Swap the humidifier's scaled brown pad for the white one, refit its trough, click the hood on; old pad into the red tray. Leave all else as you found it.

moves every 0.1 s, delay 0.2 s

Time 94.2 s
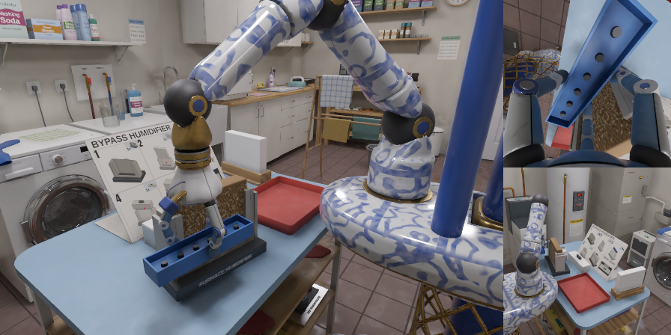C520 R476590370501600500430500571063t500460647i534521646m466521646e531485408

R498532489
R499527493
R499523497
R500522499
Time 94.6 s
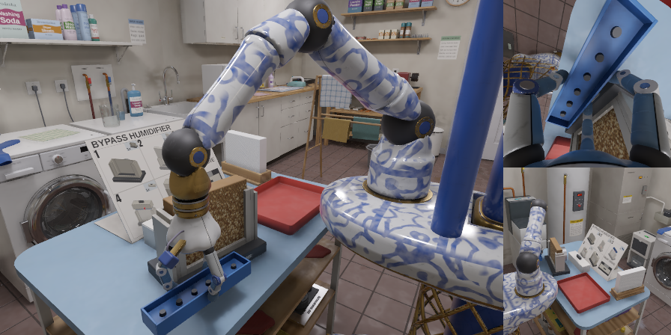C520 R475607363500600500428500570063t500460647i534521646m466521646e525494403

R500518500
R500513501
R500506501
hold
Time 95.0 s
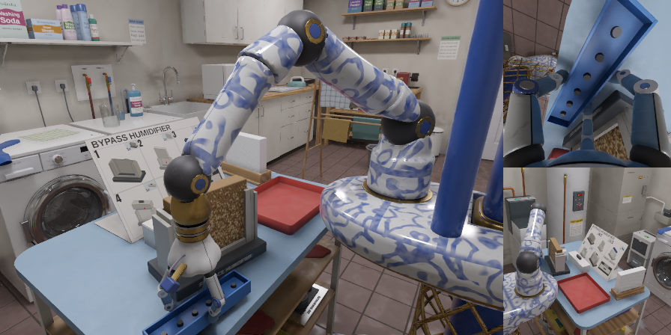C520 R475615363500600500428500569063t500460647i534521646m466521646e523499401

hold
hold
R500500500
R500502500499499500500
R500503500498499500500
